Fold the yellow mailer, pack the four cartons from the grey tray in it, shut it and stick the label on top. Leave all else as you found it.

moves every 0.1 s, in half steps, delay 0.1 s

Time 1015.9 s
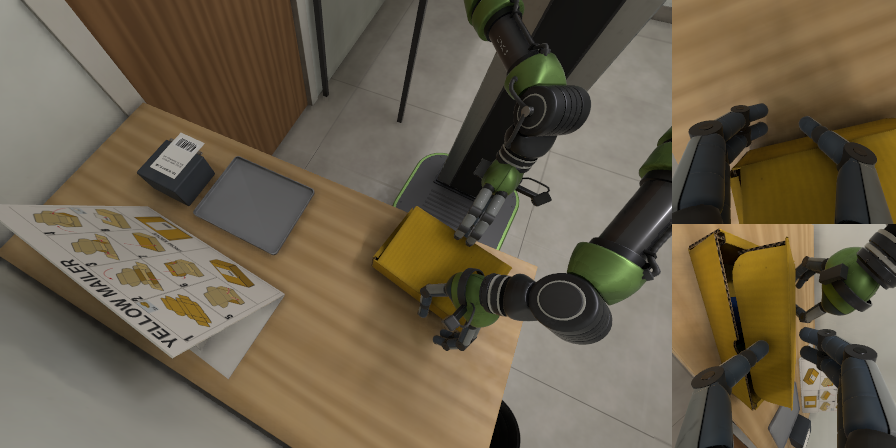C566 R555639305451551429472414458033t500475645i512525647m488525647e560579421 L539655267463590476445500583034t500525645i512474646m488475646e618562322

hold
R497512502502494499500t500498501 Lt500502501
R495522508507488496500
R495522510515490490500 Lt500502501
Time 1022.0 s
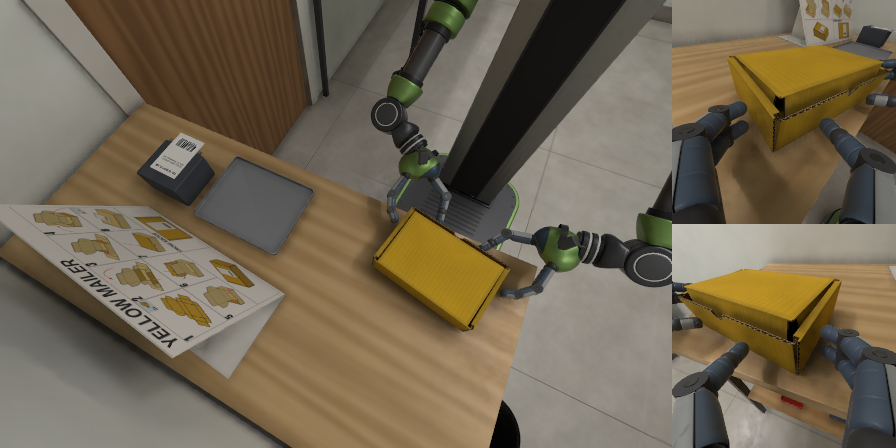C566 R538658323492534406400500508079t500452646i512548647m488548647e563579426 L574658293410534474473500596079t500549646i512452647m488453646e649578349

R516496488501498497500 L485496514
R508486490506498494500 L488486507507500496500
R501474490514498489500 L490474499514500489500i500502500
R494464487522500482500i500496500 L489464493522502482500i500504500
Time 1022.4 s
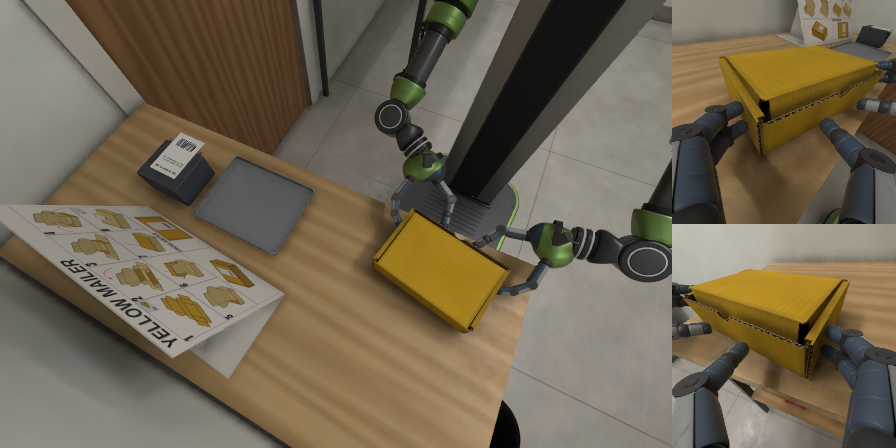C566 R539656321494537407400502507081t500452646i512552647m488548647e563579426 L571656295410537475472498596081t500549646i512449646m488452646e649578351

R492456484527500479500i500494500 L485456488527502479500i500505500
R487452480530500476500i500493500 L483454485530502476500i500507500
R485452479531498474500i500492500m500499500 L481454481532500475500
R480454475531498474500i500491500 L479454478532500473500i500509500
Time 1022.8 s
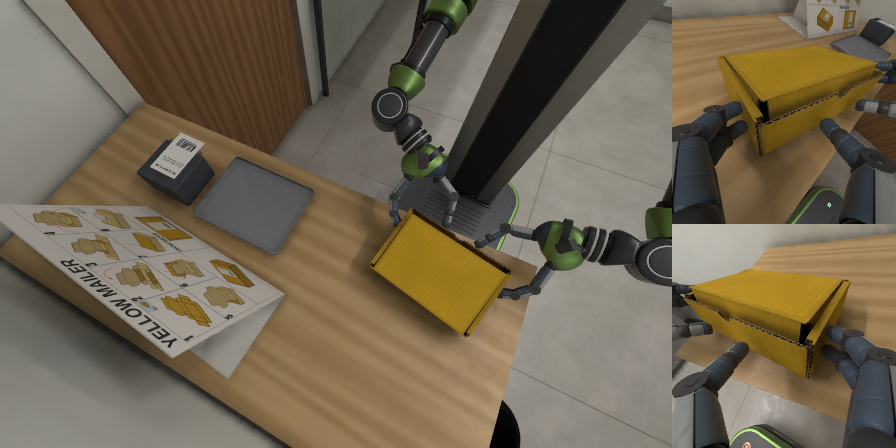C566 R538649318499552415401514509081t500452646i512552646m488549647e564579428 L569649292416552482471486595082t500549646i512448646m488452646e649578354

R479456473531498474500i500491500m500498499 L478456476531502474500
R480460472530498476500i500490500 L478460476530502476500i500510501
R482466476527500479500 L479466478528502480500i500510501
R483472477523500481500i500490501 L481470481524502482500i500511501
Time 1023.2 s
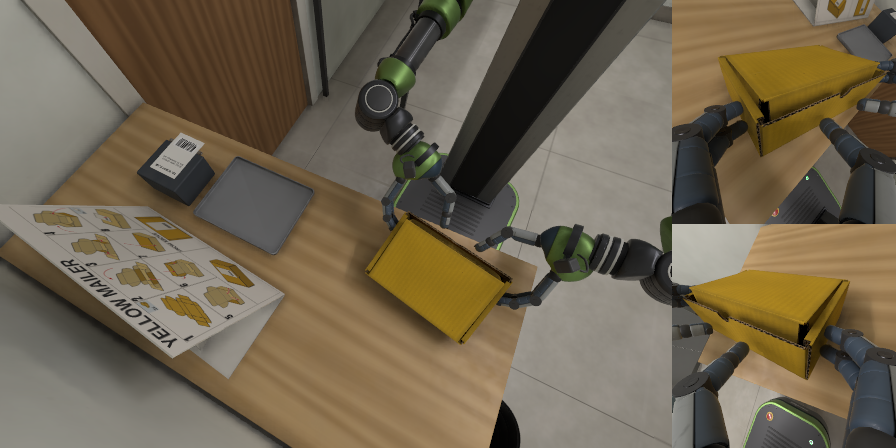C566 R534643314509567426405527513080t500452646i512550646m488547646e561579423 L566643287426567494468473591081t500549646i512449646m488452646e647578349

R485474479520498483500i500490501 L482476483521502485500
R486478481518498484500i500489501 L483478485518502484500i500512500
R487480480519498486500 L480480484518502484500
R486482478519498486500i500488501m500500501 L480480484519502486500i500513500
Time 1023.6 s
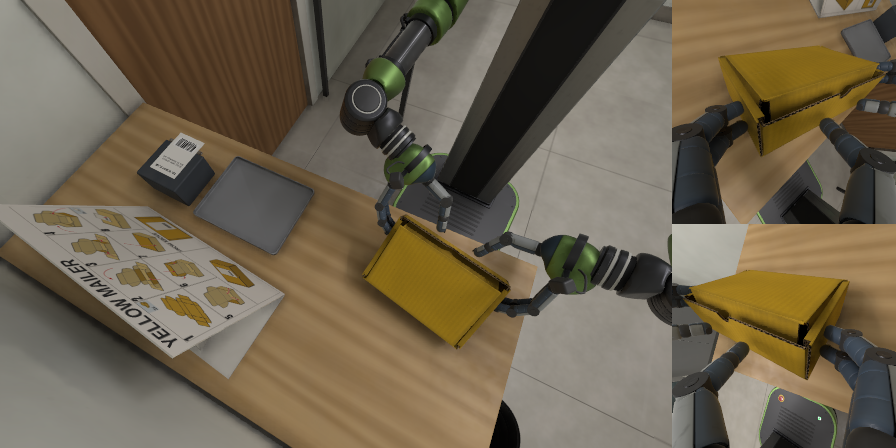C566 R531639310516574435408535517080t500452646i512550646m488547646e556579417 L563639284433574503464465587081t500549646i512450646m488452646e643576342

R487482480517498485500 L482484486518502487500
R492488486511498488500 L487488491512502493500i500513501
Ri500487500 L493494497507502496500i500514501
Ri500487500
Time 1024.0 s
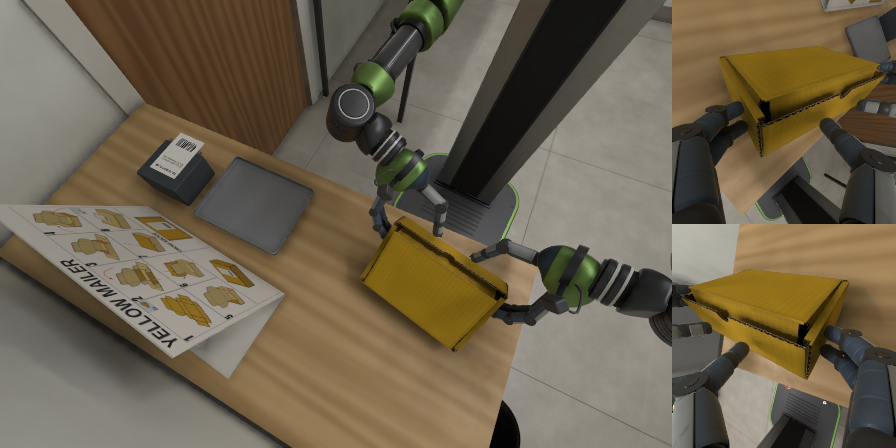C566 R529636307522579442411540521080t500452646i512550647m488548647e551578410 L560636281439579510462460583081t500549646i512450646m488452646e639574335

Ri500486500 L499498506i500515500
Li500515500
Ri500486500
Li500516500
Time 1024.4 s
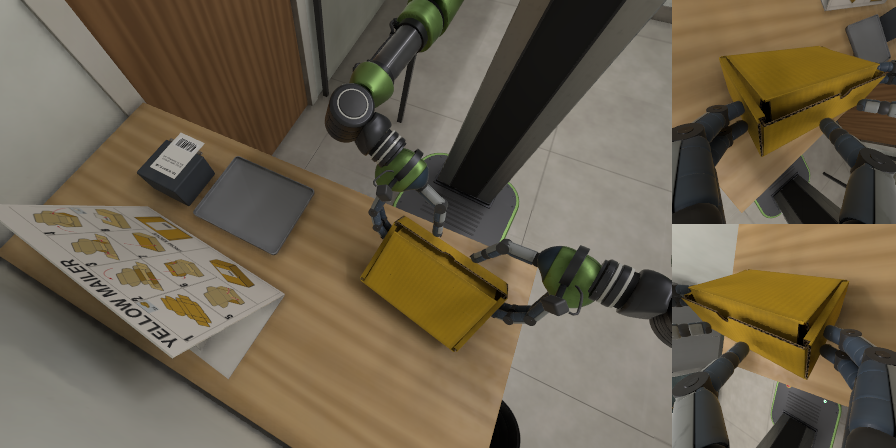C566 R528636307522579443411540521080t500452646i512550646m488547647e551578410 L560636281440579510461460583080t500549646i512450647m488452646e639573334

R503498498i500485500 L498498504
R497496492504498495500 L492496498505502497500
R493492485509498492500 L487492491510502494500
R490490480513498487500i500484500 L483490487515502490500i500517499
R492490484511498488500 L485490491514502492500
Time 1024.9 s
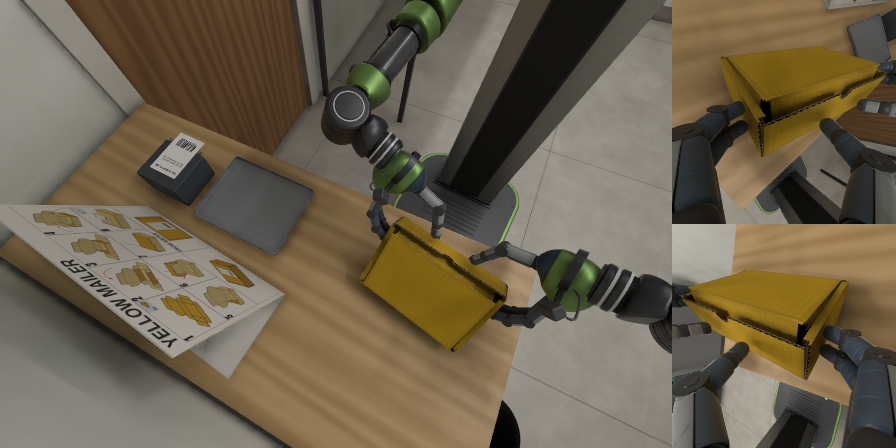C566 R527636306524580446412542523079t500452646i512549646m488547647e550577408 L559636280442580513460458581080t500549646i512451647m488452646e637572332

R504500500497496499500i500484500 L498500508498500501500
R519512519481496514500 L515512531482500516500
R531520535470494524500i500483500 L527522547471498525500i500517499
R533526538467492526500i500484500 L531524554468496527500
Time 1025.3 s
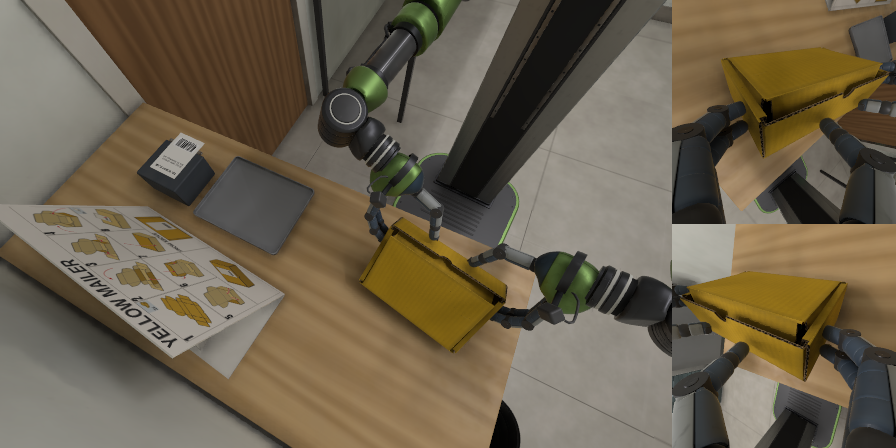C566 R527636306523579444411540521079t500452646i512548646m488547647e549577407 L560637280440579510460460582080t500549646i512452646m488452646e638573332

R527530535464490525500 L527530551466494528500i500516500
R522534531464488525500 L521534548465494527500i500516500
R518538529463488523500i500483500 L517538546467494526500
R517542527464488522500 L515540543467494526500
